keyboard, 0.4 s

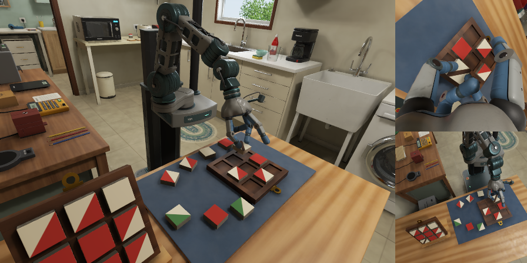R 188 403 634, 30 86 -41, -73 -6 -68, 27, tips 0 -22 157, 94 0 157, 0 24 160, 23 0 99. Base. Camera 494, 3 51 86, 100 -6 0

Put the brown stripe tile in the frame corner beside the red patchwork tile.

> d12 f11 w11 e1 j1 x15
